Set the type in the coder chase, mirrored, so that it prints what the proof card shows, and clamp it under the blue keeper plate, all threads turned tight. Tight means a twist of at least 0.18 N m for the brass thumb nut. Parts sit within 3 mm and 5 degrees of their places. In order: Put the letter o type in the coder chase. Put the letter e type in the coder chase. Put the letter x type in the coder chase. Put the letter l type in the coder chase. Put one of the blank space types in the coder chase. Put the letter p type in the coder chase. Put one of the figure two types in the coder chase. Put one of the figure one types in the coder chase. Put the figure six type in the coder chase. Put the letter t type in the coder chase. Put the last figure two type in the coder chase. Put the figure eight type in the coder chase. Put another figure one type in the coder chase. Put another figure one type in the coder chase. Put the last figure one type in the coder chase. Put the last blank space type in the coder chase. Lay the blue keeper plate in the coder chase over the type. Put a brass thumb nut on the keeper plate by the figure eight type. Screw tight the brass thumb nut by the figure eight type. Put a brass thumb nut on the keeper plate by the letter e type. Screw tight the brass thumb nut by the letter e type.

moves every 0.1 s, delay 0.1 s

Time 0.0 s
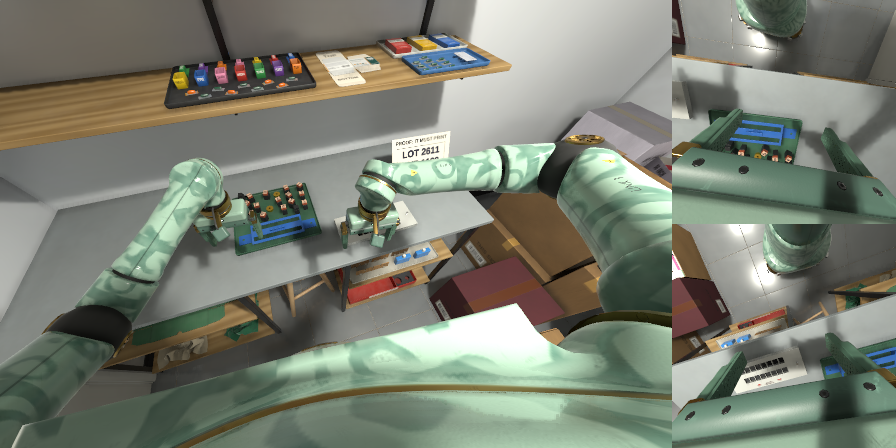C554 R521631327500600501402500478110e590557314 L434632327500600500402500478110e408593261 E488555

hold
B501500497
B504498489
R500500500 B508496479
L501500501 B512495468
B516494458
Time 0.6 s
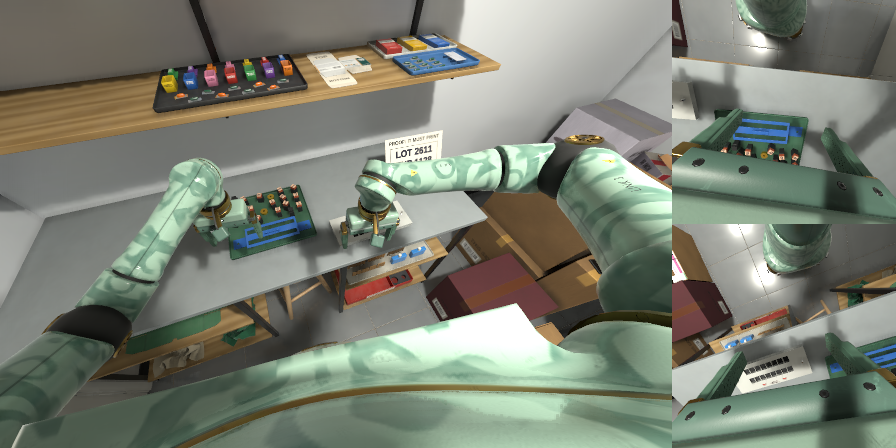C554 R521631327500600501402500478110e589557315 L434632327500600500402500478110e408593260 E488555

B520492449
B523490442
B524489436
B526488431
B527487428
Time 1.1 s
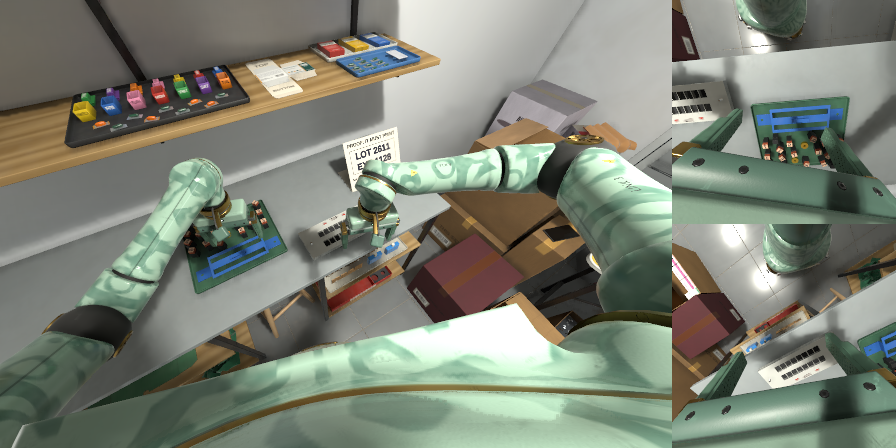C554 R521631327500600501402500478110e587557315 L434632327500600500402500478110e408593257 E488555

B528487426
B527487428
B527488430
B525489435
B523490440
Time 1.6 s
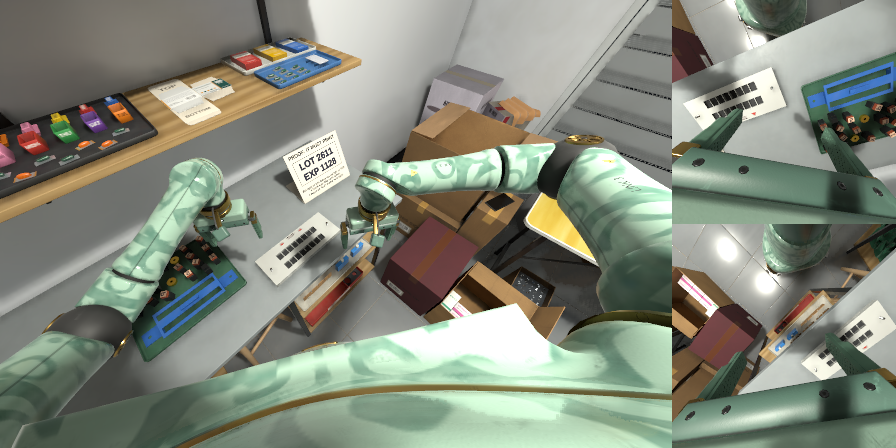C555 R521631327500600501402500478110e590557314 L434632327500600499402500478110e408593261 E488555

B520491448
B516493457
B513494466
B509496476
B505498487
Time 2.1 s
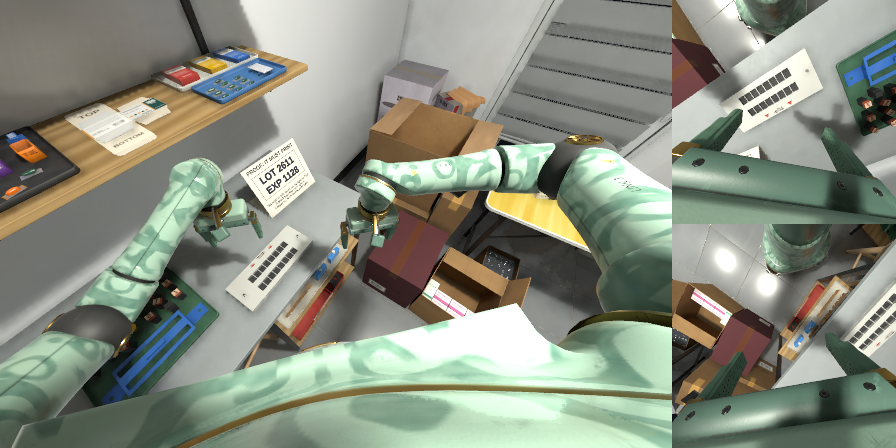C554 R521631327500600501402500478110e588557314 L434632327500600499402500478110e408593260 E488555

hold
hold
hold
hold
hold
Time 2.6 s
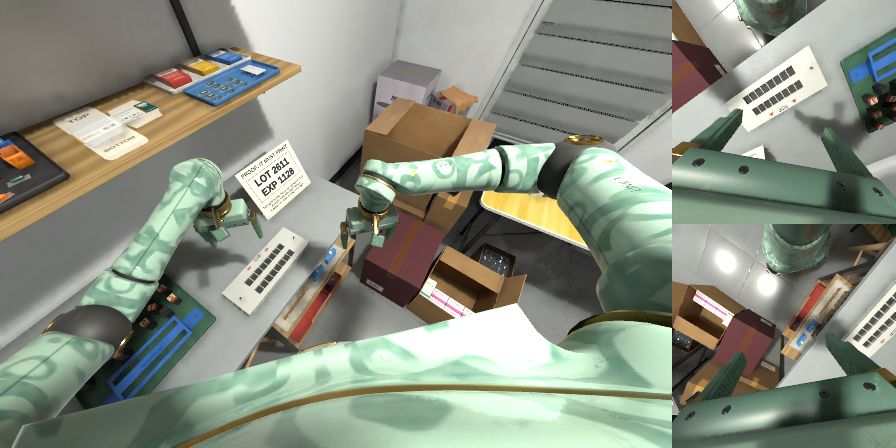C554 R521631327500600501402500478110e590557314 L434632327500600500402500478110e409593262 E488555

hold
hold
hold
hold
L500499500
R500499500e501502501 Le498503502
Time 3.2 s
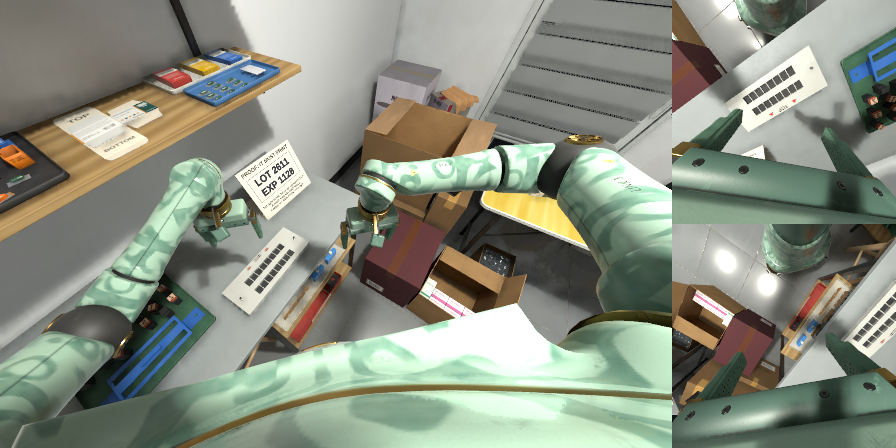C554 R521631327500600501402500478110e590557314 L434632327500600500402500478110e408593261 E488555

Re502504501 Le496505503
Re502505502 Le495506503
Re502504502 Le495505504
Re502505502 Le494505505
Re502507502 Le493506506
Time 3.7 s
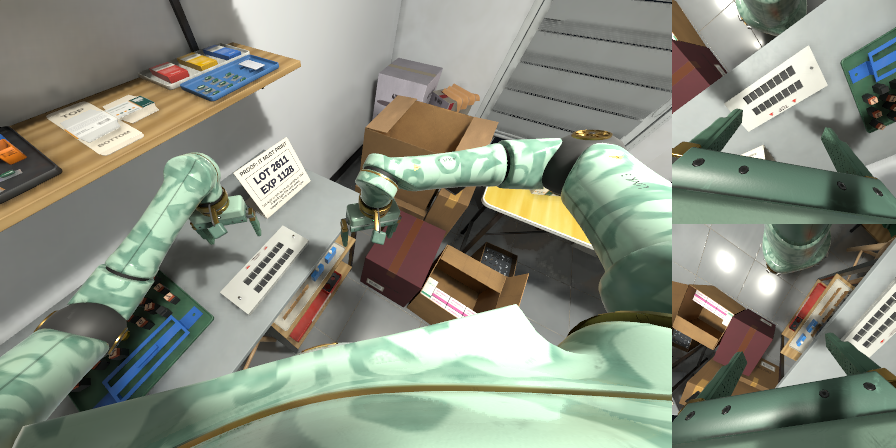C554 R521627327500600501402500478110e590555314 L434628326500600500402500478110e407591262 E488555

R500499499e502507502 Le492506506
Re502508503 L500498500e490506507
Re502509503 Le489505508
R500499500e502509503 Le488505509
Re502509503 Le487504509
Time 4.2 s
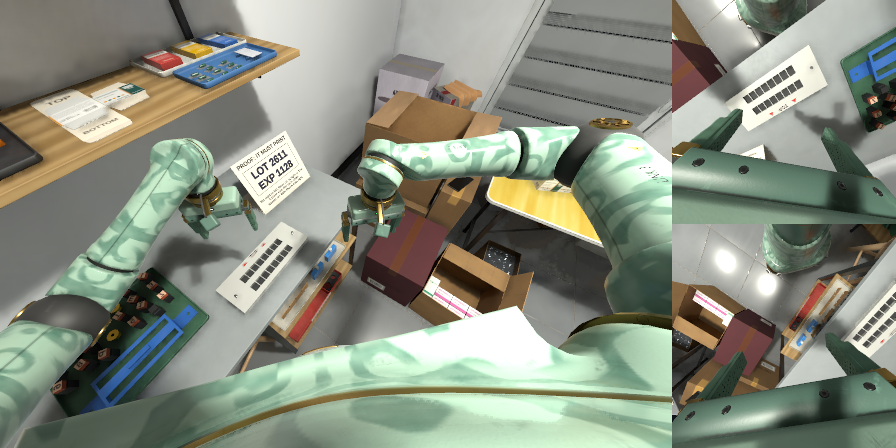C554 R521619326500600501402500478110e592552315 L434620325500600500402500478110e402587265 E488555

Re502510504 Le487504509
Re502511504 Le487504509
Re501511504 Le488503509
Re501510504 Le488502509
Re501510504 Le489502509
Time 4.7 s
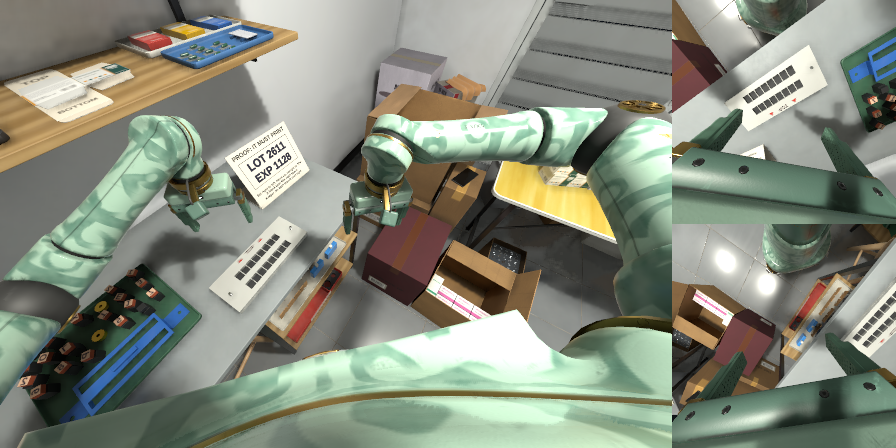C554 R521608324500600501402500478110e593546314 L434609323500600500402500478110e396578267 E488555

R500500500e501511504 Le489502509
Re501511504 Le490502509
Re500511504 Le490502508
Re500511504 L500499499e491502508
Re500511504 Le492502508
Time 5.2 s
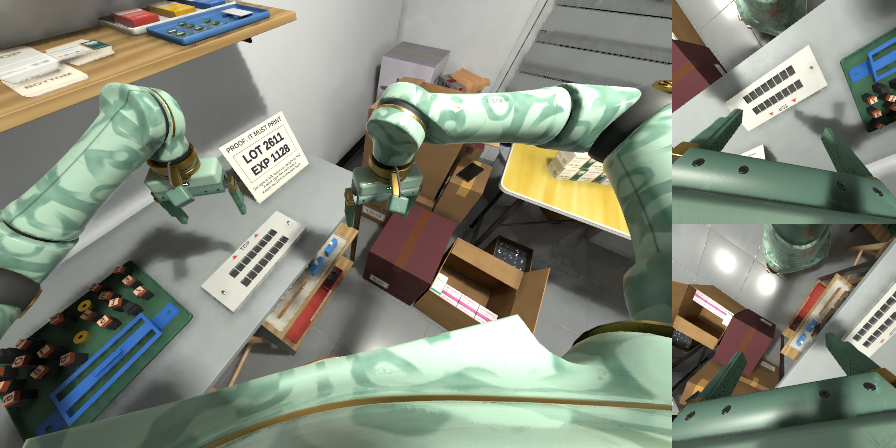C554 R522596321500600501402500478110e594540314 L435597321500600500402500478110e392568269 E488555

Re500510504 Le492502508
R500500500e500511505 Le492502508
Re499512505 Le493502508
Re499511505 L500500500e493502507
Re499510505 Le494502507
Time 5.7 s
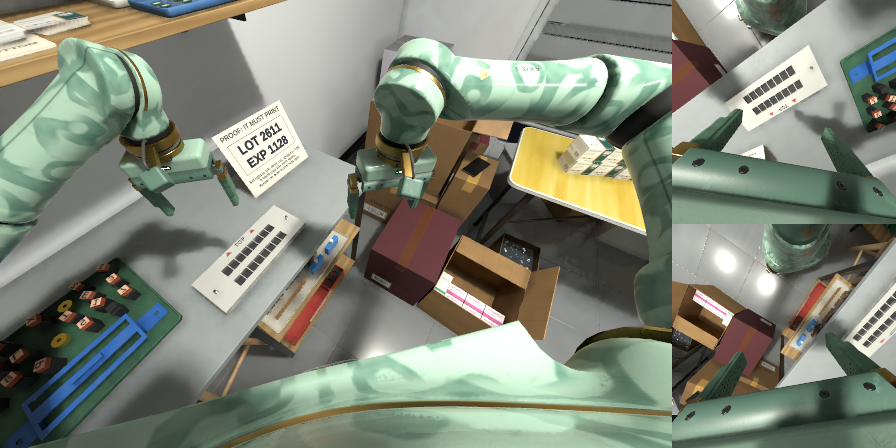C554 R523584317500600501402500478110e595533312 L436585317500600500402500478110e388556270 E488555

Re499511505 Le495502507
R501500500e499509504 Le496502506
Re499507504 L500500499e496502504
R500501500e499506503 Le497502503
Re498506503 Le498502503
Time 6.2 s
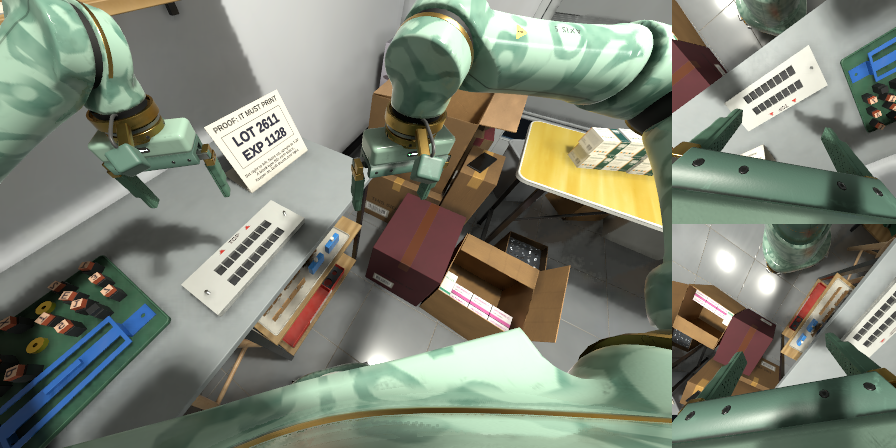C554 R524574314500600501402500478110e596529311 L437575314500600500402500478110e387548269 E488555

Re499505503 Le498501503
L501501500
hold
Re499502501 Le499501501
hold
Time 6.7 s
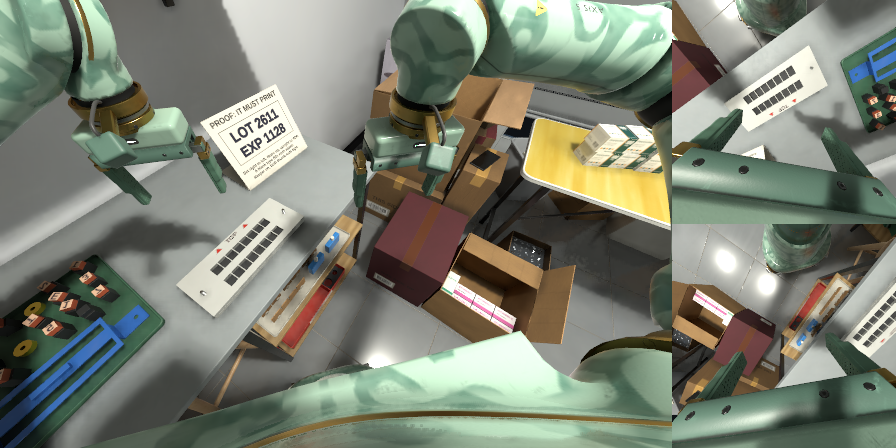C555 R524570312500600501402500478110e596526310 L437571312500600499402500478110e386543269 E488555

hold
hold
hold
L500500499 E503499
E521492
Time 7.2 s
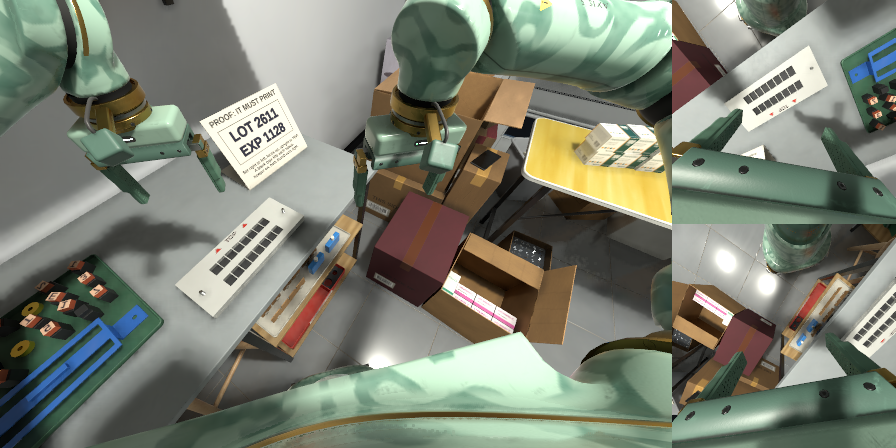C554 R524569312500600501402500478110e596525310 L437570311500600499402500478110e386543269 E488555

E552480
E586467
E610458
E616456
E603461
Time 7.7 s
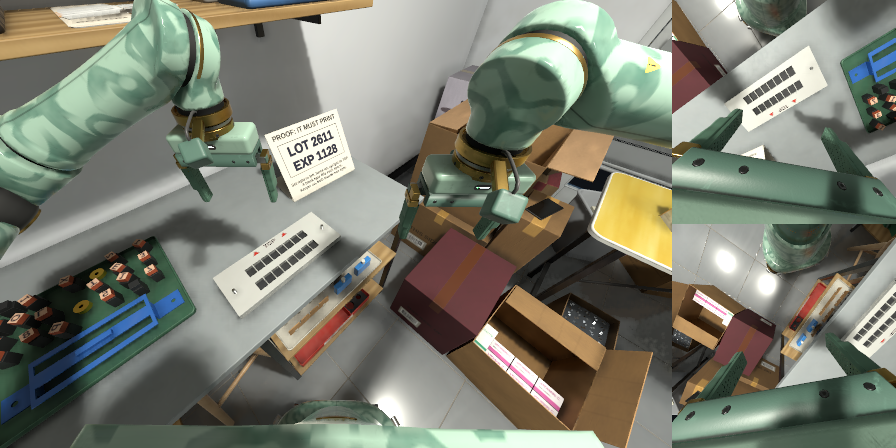C548 R546571300500600501400500507110e615528278 L463572325500600499400500507110e402545298 E504548

E571473
hold
hold
hold
hold
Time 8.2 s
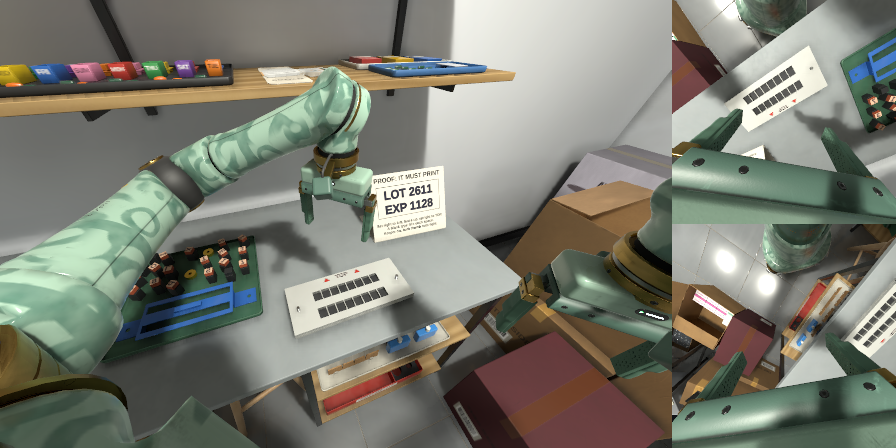C540 R570575277500600501409500542110e625531232 L501575330500600499410500543110e434548328 E525540

hold
hold
R501500494 L493502495500501500460
R502500487 L484504491500503500460e481497497
R503499478 L472506487500504500460e467493494
R503499473 L463508485500505500460e455490489
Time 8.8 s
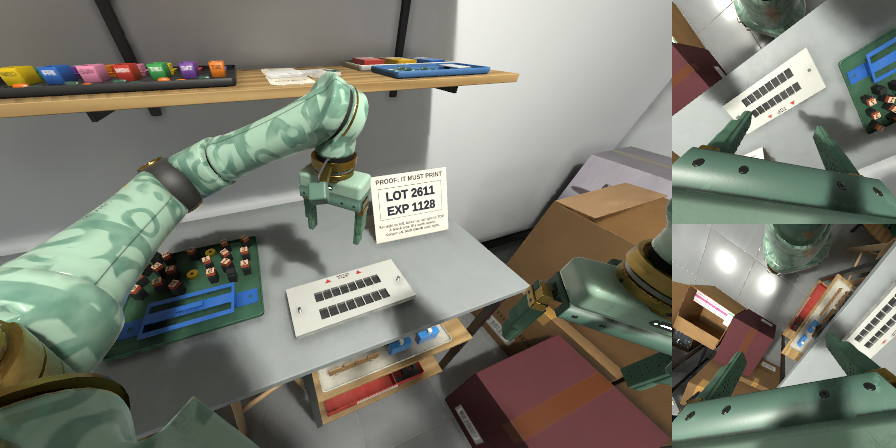C540 R570575274500600501410500543110e626531229 L498577328500600499411500545071e431548327 E526540

R503499474 L453512486500507500464e447493483
R503499478499500500500 L446514490500508500500
R502500484 L442516496500508500500
R501500490 L441515502500508500500
R501500494 L441515506499508501500
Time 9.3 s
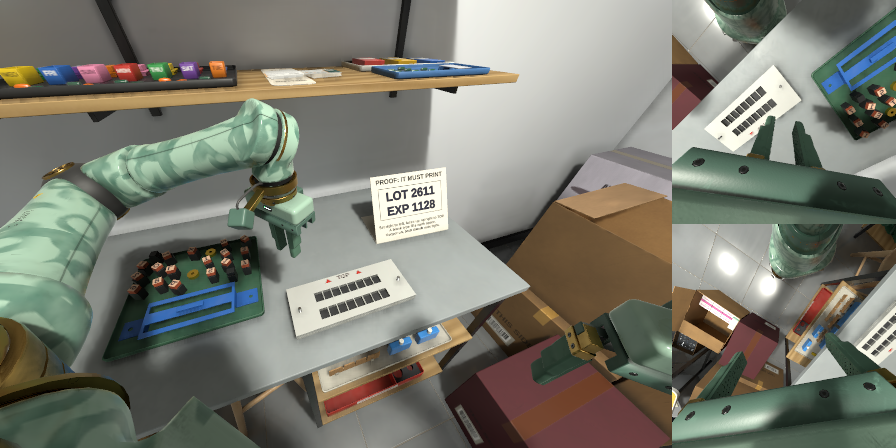C540 R572575263500600500410500543110e630532220 L474583323501600501417500555026e404547317 E526540

R501499496 L442515510499508501500
L442515512500508500500
L443514512501508500500
L448513510501508501500
L455511508500507501500
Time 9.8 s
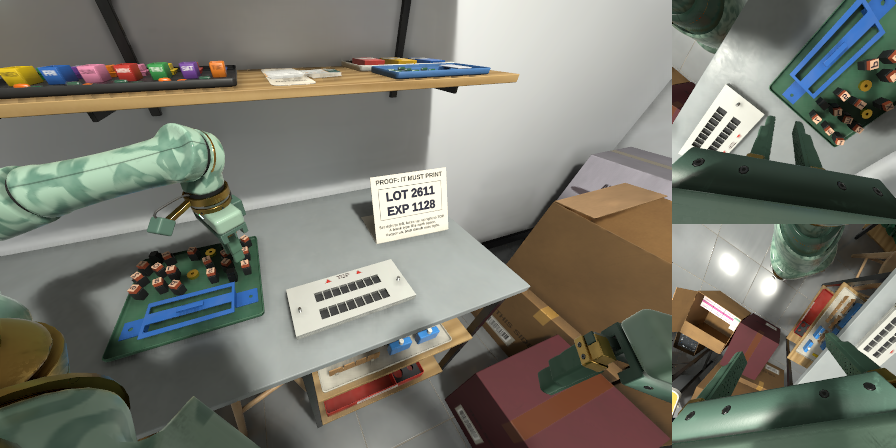C540 R573575261500600500410500543110e630532219 L444591328501600500426501567026e380543294 E526540

L463509506500506501500
L471507504501504500500
L479505501501503500500
L486503500
L492502500500501501500
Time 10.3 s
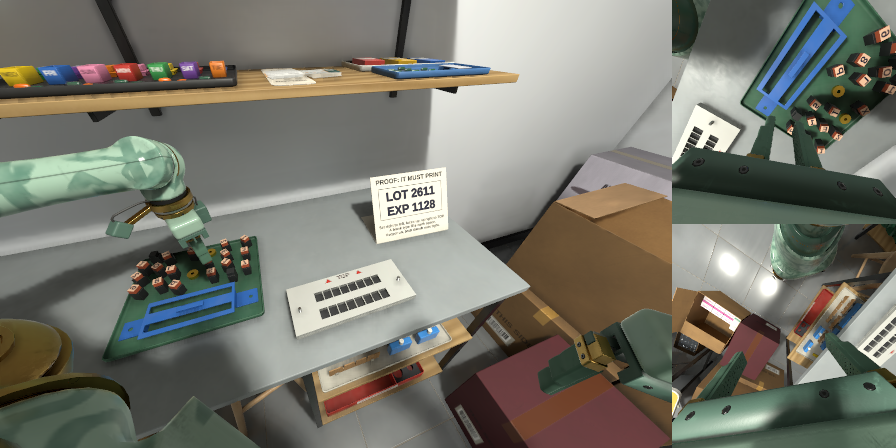C540 R573575261500600500410500543110e630532219 L426596330501600500432500574026e373535280 E526540

L496501500
L498500500
hold
hold
hold
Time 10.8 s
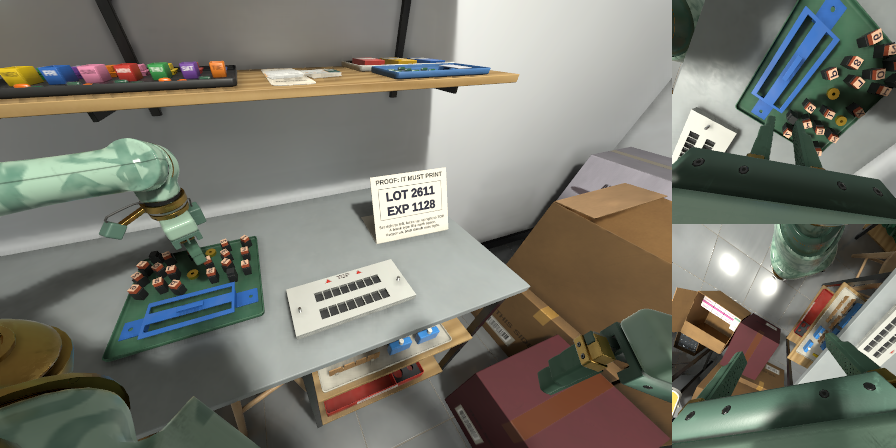C540 R573575261500600500410500543110e630532219 L423596331500600500433500574026e373534279 E526540

hold
L492496496500498500500
L482494494500496500500
L469499493500493499500
L459508496500491499500
L451516505500489500500
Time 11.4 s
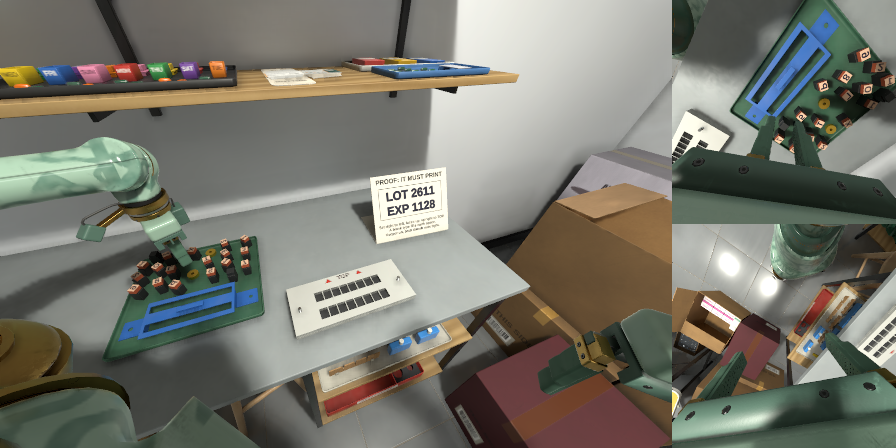C540 R573575261500600500410500543110e630532219 L417595329500600500429500570026e371531273 E526540

L448522515500488500500
L448525525499487500500
L450526531500487501500
L456526531500488501500
L462525528500490501500
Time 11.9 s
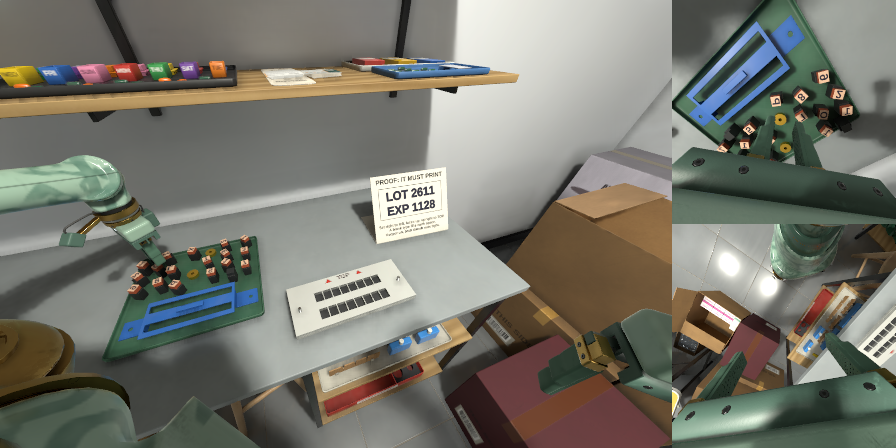C540 R573575261500600500410500543110e630532219 L391606337501600499415501553026e371530271 E526540

L470522522501492501500
L476520516501493501500
L482518510501495501500
L488517506500497500500
L493514504500498500500
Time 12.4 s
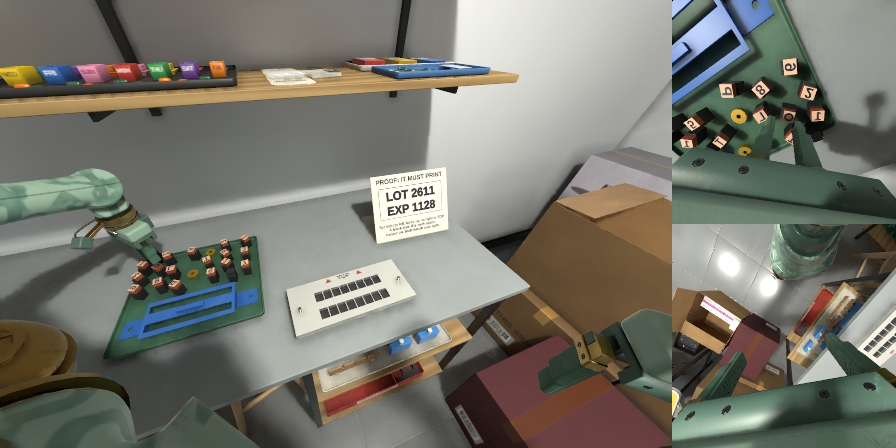C540 R573575261500600500410500543110e630532219 L375618347501600499409501541026e373537280 E526540

L496511502
hold
L500501500
hold
hold
hold
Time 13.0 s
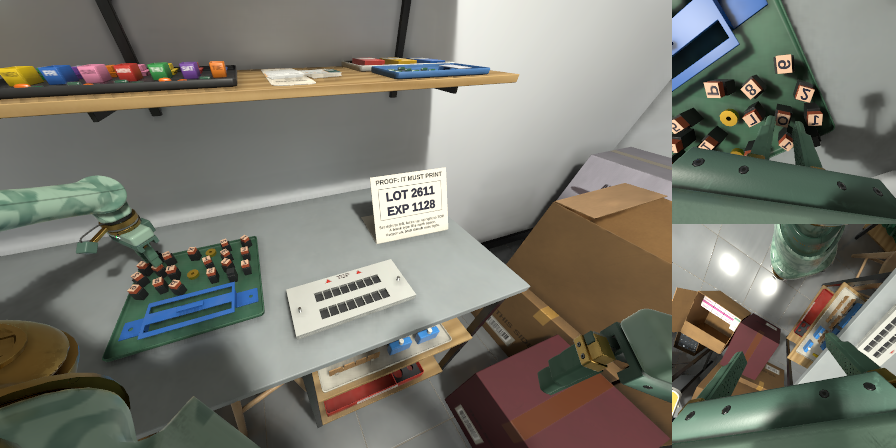C540 R573575261500600500410500543110e630532219 L373623349501600499408501539026e374539283 E526540

hold
L501504499501500500500
L501508499501501500500
L501511500
L501511500
L500508500
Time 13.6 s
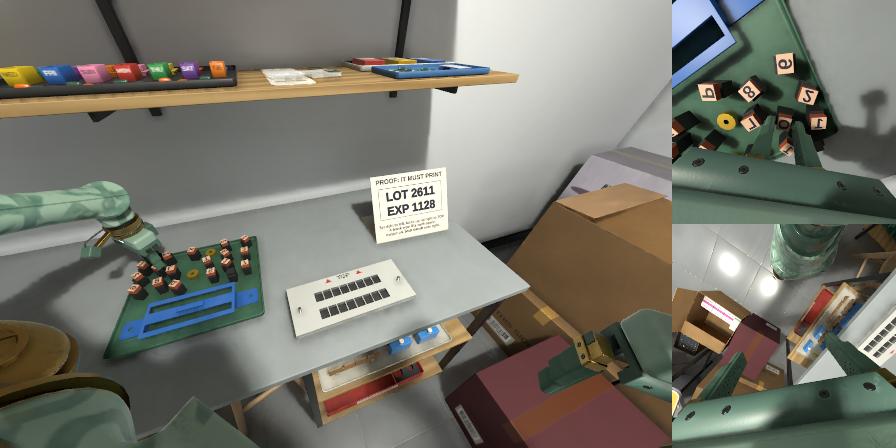C540 R573575261500600500410500543110e630532219 L373626349501600500408501540026e374540283 E526540

L499504500
hold
L500500499500500500475
hold
hold
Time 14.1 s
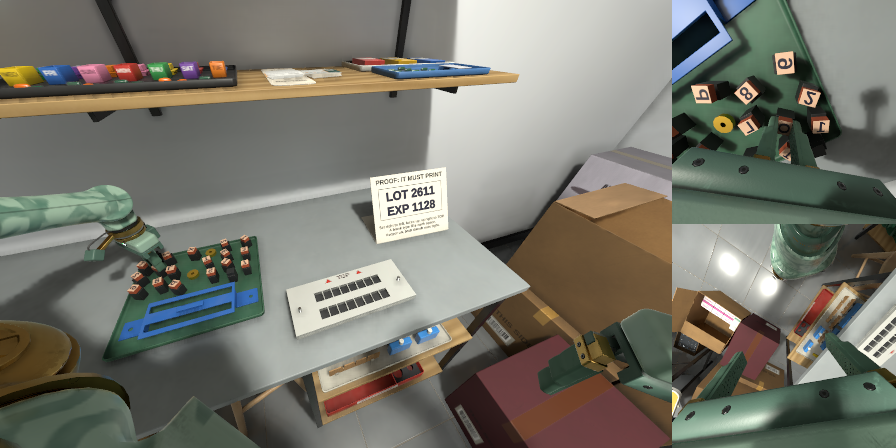C540 R573575261500600500410500543110e630532219 L373628349501600500408501540017e375540284 E526540

L500500500
L500499500
L500492500
L500483499
L500472499
L502466499e495495489
L509472499500501500500e497495492
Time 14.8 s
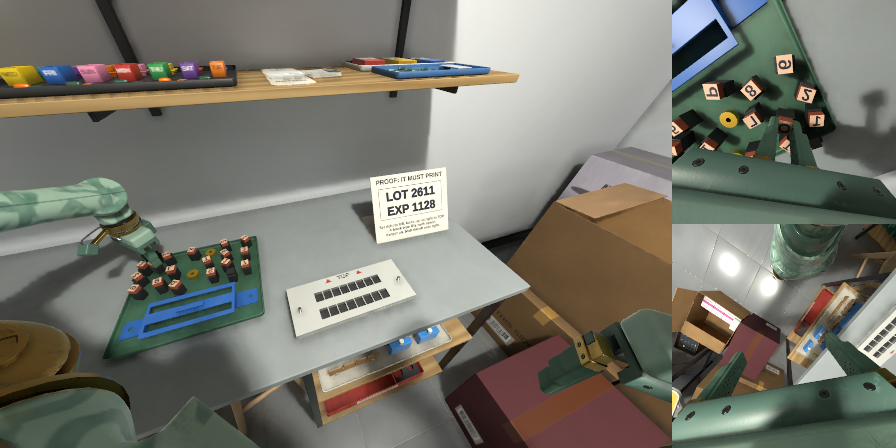C540 R573575261500600500410500543110e630532219 L373622349500600500408500540017e374538282 E526540

L518484499500503500500e499496497
R500500500 L531493498499505500500e500500500
L542493498500506499500
L552495497500508499500
L558495496500509500500
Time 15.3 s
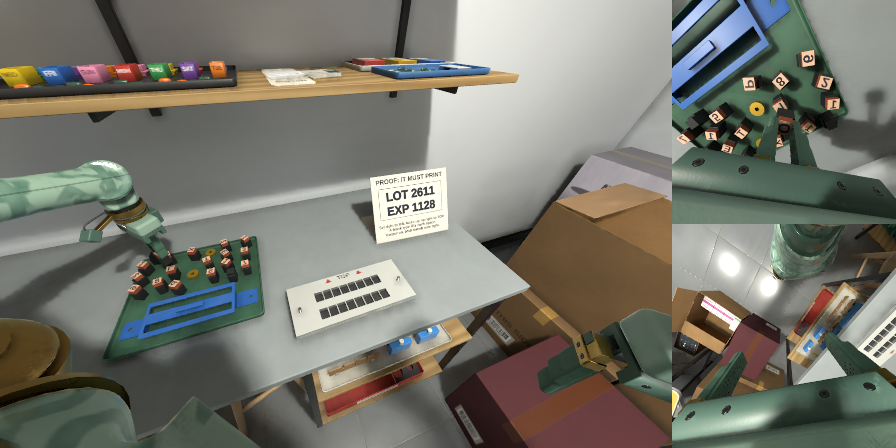C540 R573575261500600500410500543110e630532219 L386613348500600500411500545017e373537280 E526540

L562496496500510500500
L562496496499510500500
L562496496499510499500
L561497497500510499500
L562497496500510500500
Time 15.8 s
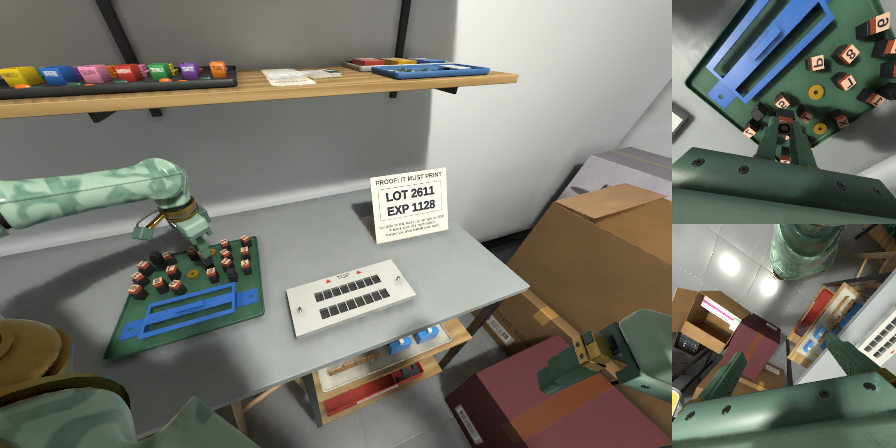C540 R573575261500600500410500543110e630532219 L417611346500600500420500560017e377542288 E526540

L562497496500510500500
L562498496500510500500
L561499496500509499500e531517533
L562499496500509499500e535514533
L562499496500510500500
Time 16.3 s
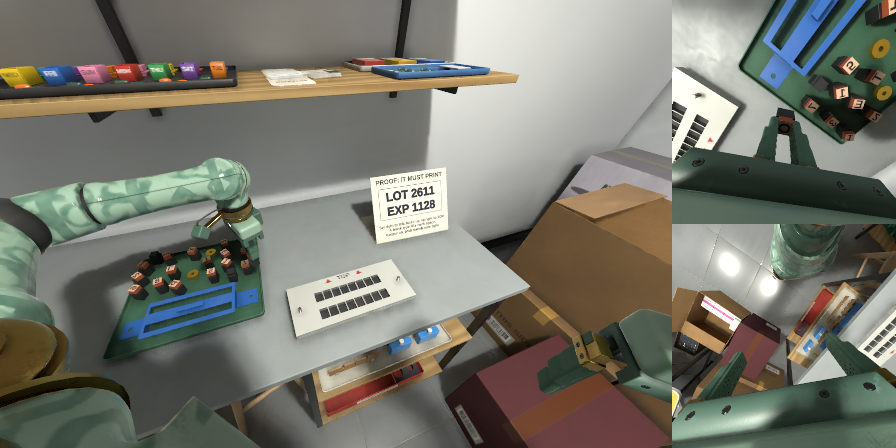C540 R573575261500600500410500543110e630532219 L449610345500600500432500573017e389552304 E526540

L562499496500510500500
L561500496500510500500
L561500496500510499500
L561500496501510499500
L562501496501509499500
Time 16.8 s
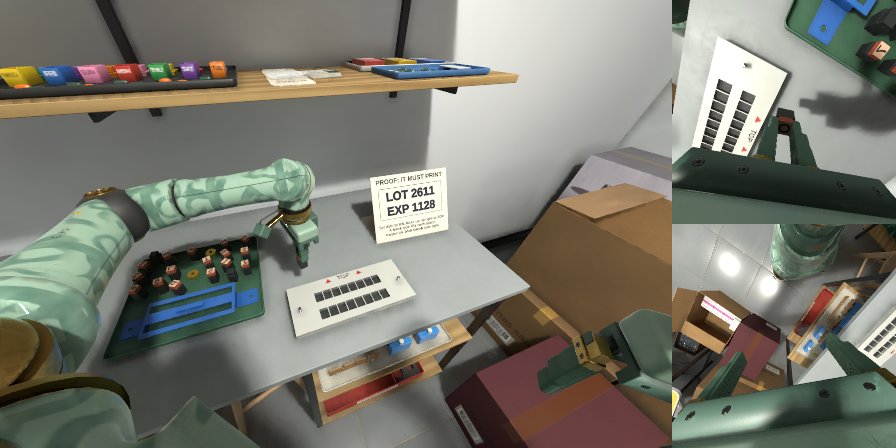C540 R573575261500600500410500543110e630532219 L481610343500600499446501584017e413558320 E526540

L561502495500509500500
L555502496500509500500
L548502497501508499500
L538503497501506499500
L530504498501505499500
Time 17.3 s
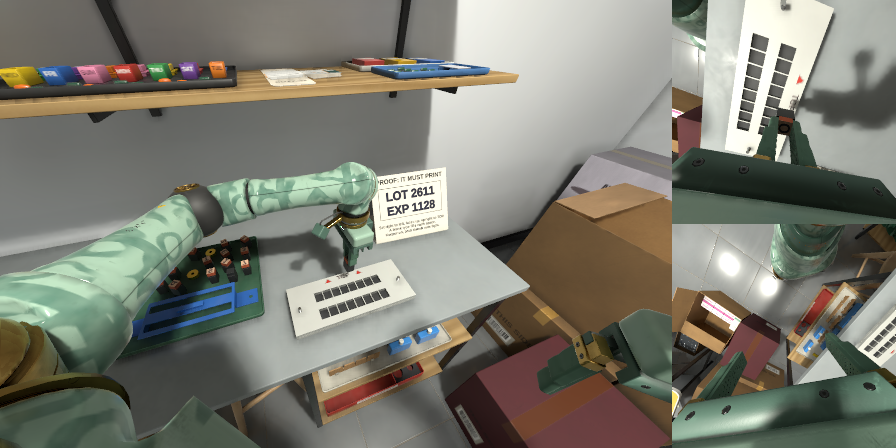C540 R573575261500600500410500543110e630532219 L509611342499600499459500591017e441560327 E526540

L521506499500503499500
L514507499500502499500
L508504499
L504501500
hold
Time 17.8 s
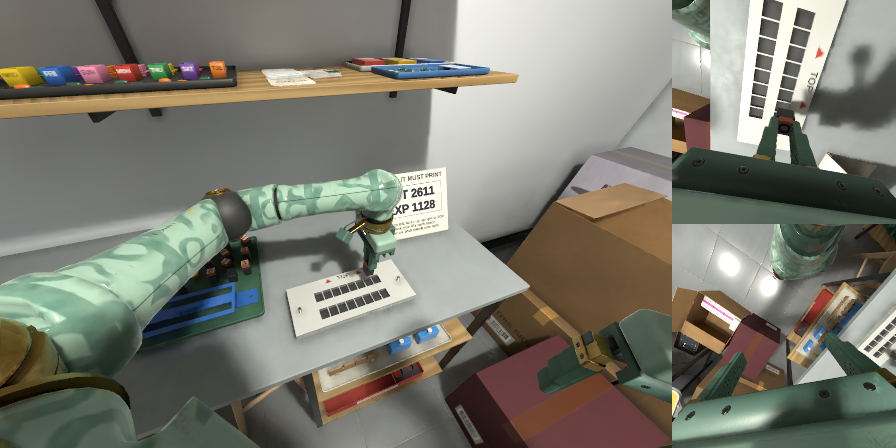C540 R573575261500600500410500543110e630532219 L522614341500600500466500594017e451562326 E526540

hold
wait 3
L500499498500501500500
L501500497499501499500
L501502498
L500506499
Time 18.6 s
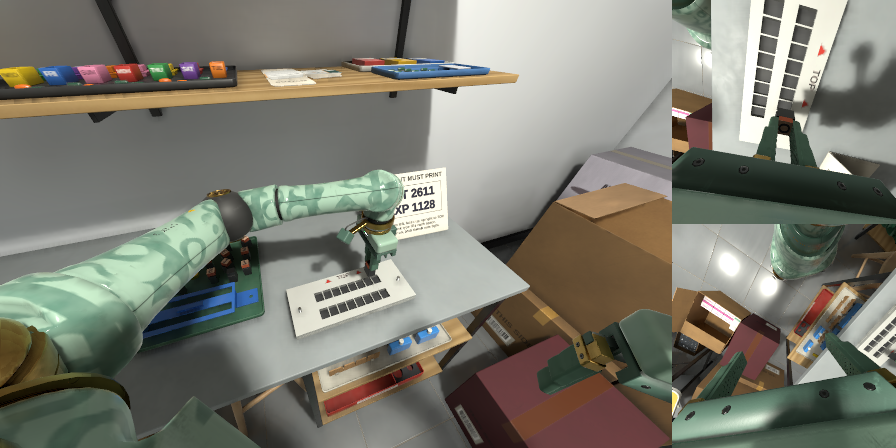C540 R573575261500600500410500543110e630532219 L523614340501600499466501594017e451563326 E526540

L500512499
L500518500e501514496
L499518500e502514496
L499515500e500511496
L500510499
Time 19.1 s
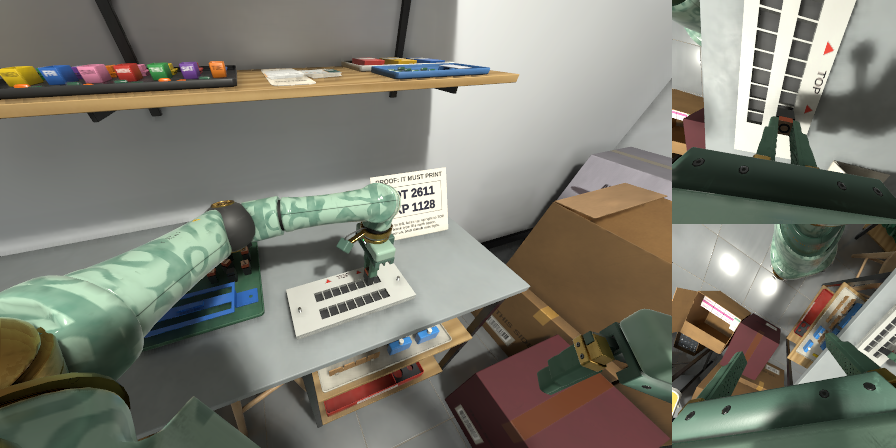C540 R573575261500600500410500543110e630532219 L522622340501600499466502594017e451567325 E526540

L500508499
L499507500
L499507500
hold
L500501499
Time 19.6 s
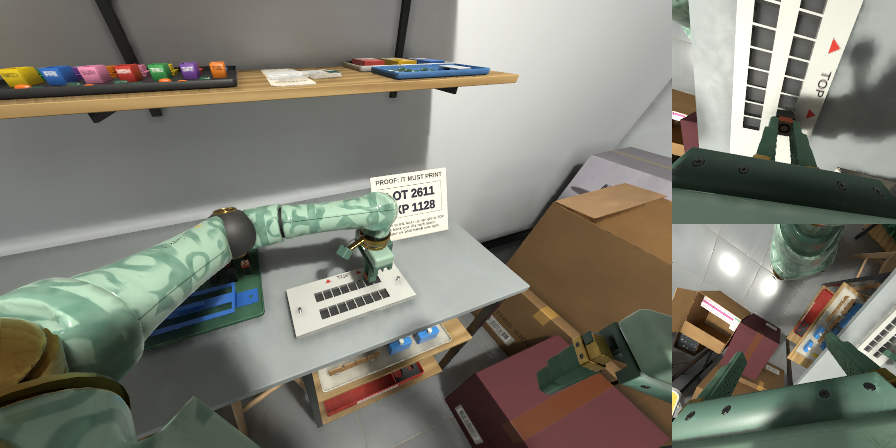C540 R573575261500600500410500543110e630532219 L522626340502600499466501594017e451570324 E526540

hold
hold
L500499500500500500510
L500499500500500500509
hold
hold
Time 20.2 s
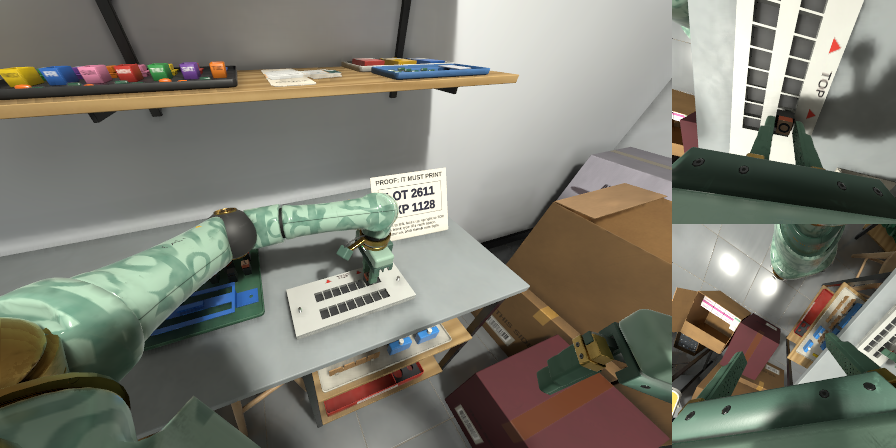C540 R573575262500600500410500543110e630532219 L523626341501600499466501594026e452571324 E526540

L500495499
L499487499
L495483501500501500500
L487484503500503500500
L476488505500506500500
L464491507500509500500
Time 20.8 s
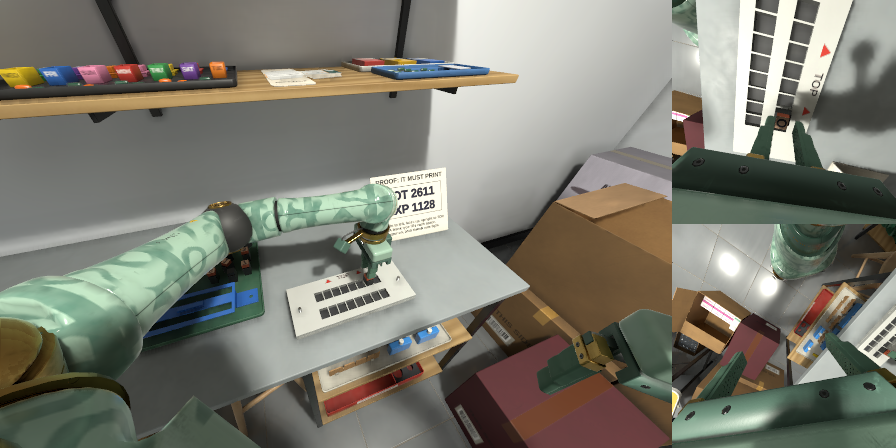C540 R573575262500600500410500543110e630532219 L520621341501600499468501595026e449568325 E526540

L454493509500512501500
L446494511500515501500
L442495512500516500500
L440497512500516500500
L440497513500516501500
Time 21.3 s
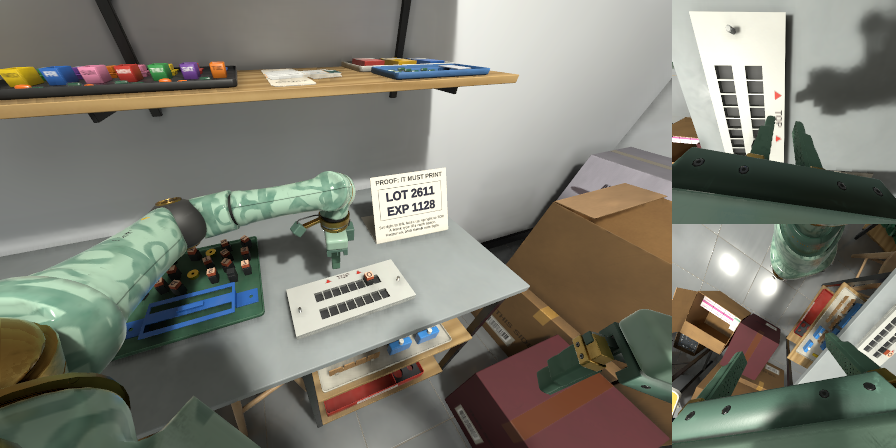C540 R573575262500600500410500543110e630532219 L496617346501600499490501600026e427565323 E526540

L440498513500516501500
L440499512500516501500
L440500512500515500500
L440500512500515500500
L441501512500516501500
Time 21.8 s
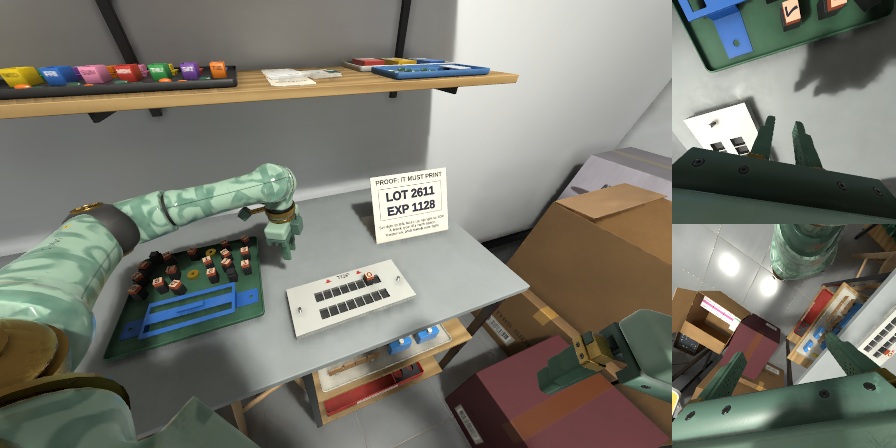C540 R573575262500600500410500543110e630532219 L465616352501600499519500598026e403562314 E526540

L440502513500516501500
L441503513501516500500
L444503512501515500500
L449504510500514501500
L458505508500511501500
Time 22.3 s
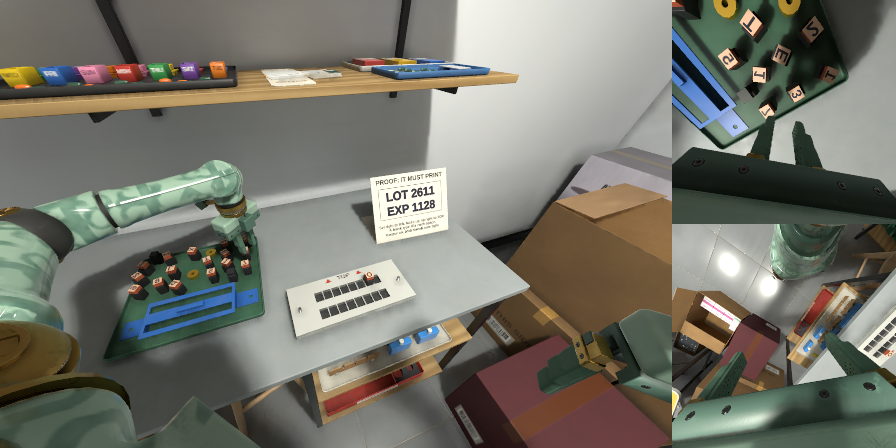C540 R573575262500600500410500543110e630532219 L435618359501600500546500589026e389556303 E526540

L466506506501509500500
L475506505501507500500
L482508504500505501500
L489508502500503501500
L494506501
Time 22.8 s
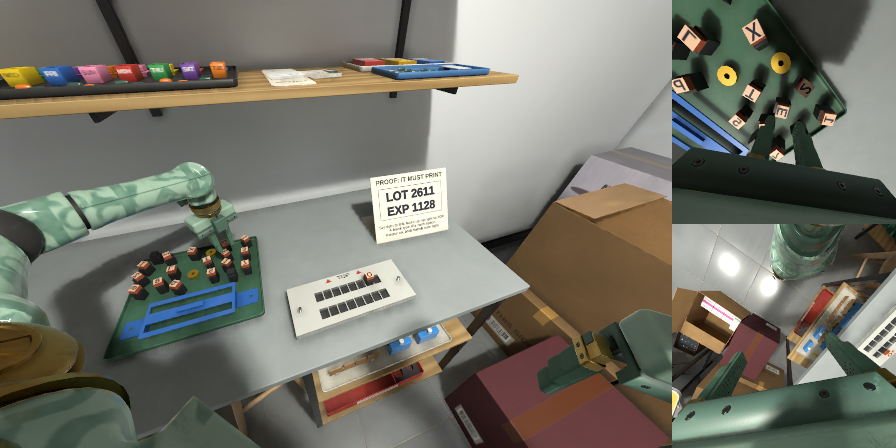C540 R573575262500600500410500543110e630532219 L419620362501600500558500581026e385554299 E526540

L497502500
hold
hold
hold
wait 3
L500504499500501500500
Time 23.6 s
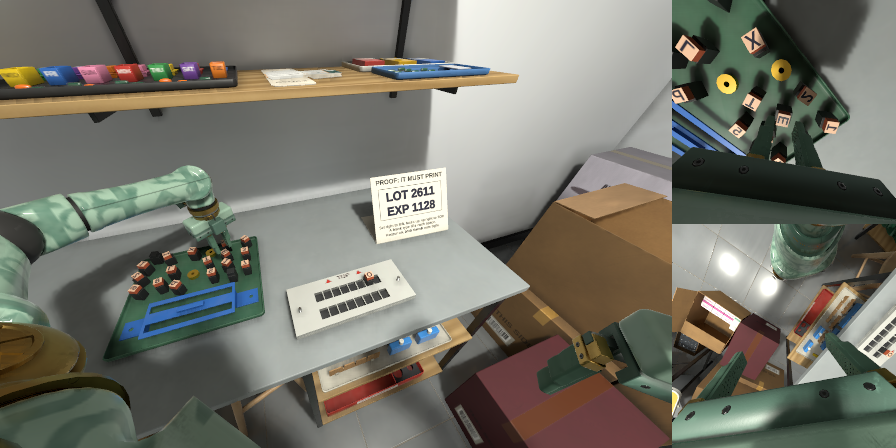C540 R573575262500600500410500543110e630532219 L416623362500600500560500580026e385554299 E526540

L500509498500502500500
L500512498
L499511499
L499508500
L500505500
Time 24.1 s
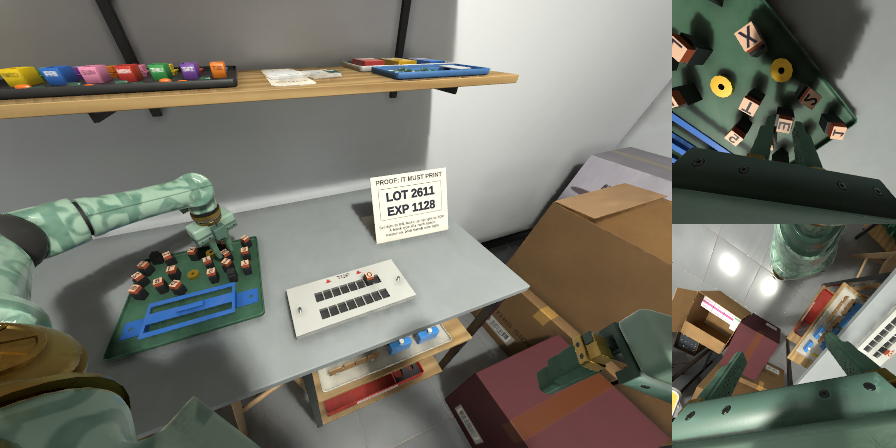C540 R573575262500600500410500543110e630532219 L416627362500600499561500579026e385555299 E526540

hold
L500500500500500500474
hold
hold
hold
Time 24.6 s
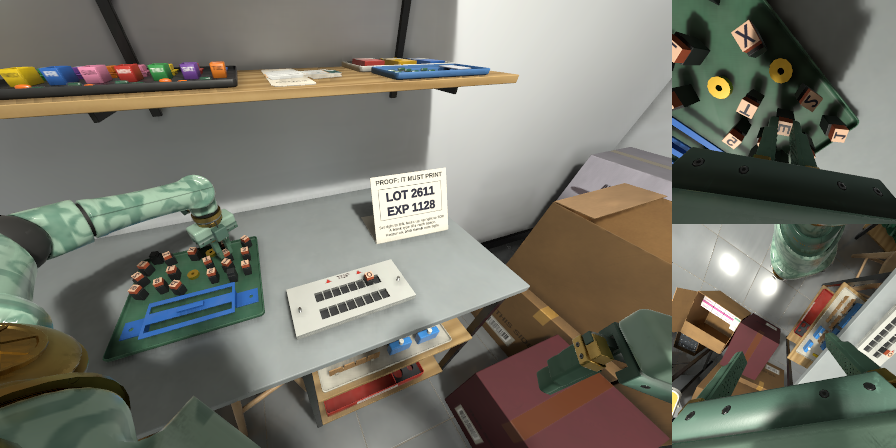C540 R573575262500600500410500543110e630532219 L416628362500600499561500579017e386556299 E526540

L500498499
L500492499
L500483499
L500472500
L501465499
L508472497499504500500
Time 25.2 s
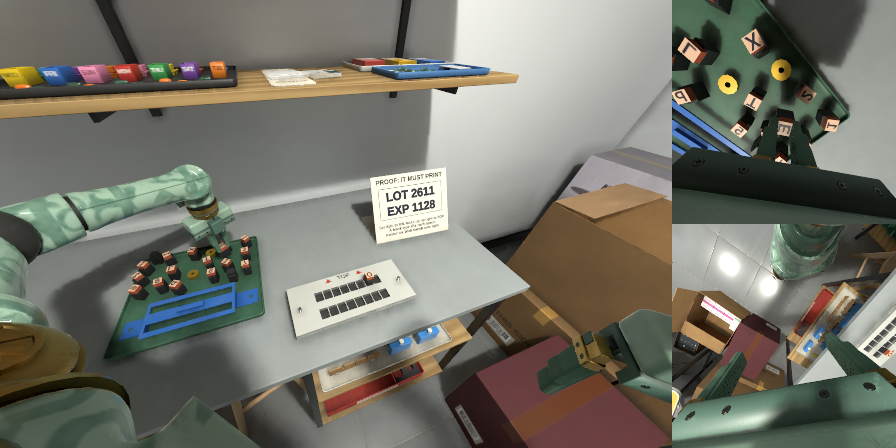C540 R573575261500600500410500543110e630532219 L416622362500600500561500579017e385553299 E526540

L517483495499509500500
L530491492500516500500
L539494489500521500500
L549495486500526500500
L555495485500529500500
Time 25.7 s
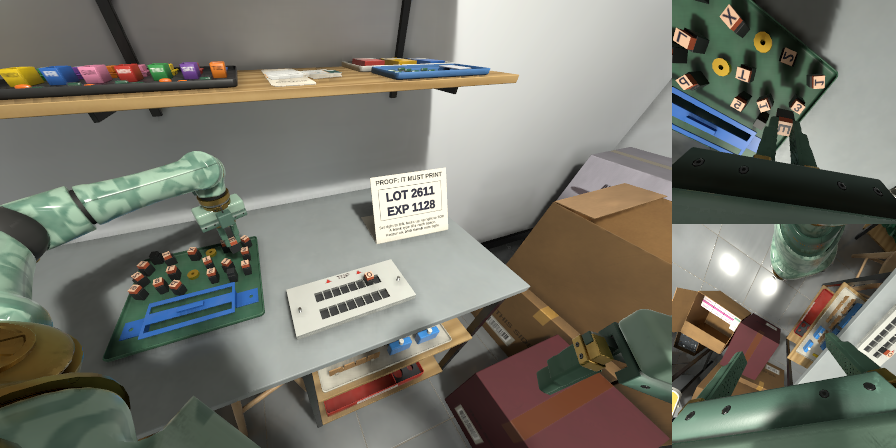C540 R573575262500600500410500543110e630532219 L430613358500600499579501561017e386553300 E526540

L558495484500530500500
L558495484499531499500
L558496484499531499500
L558497484500531500500
L558498484500530500500
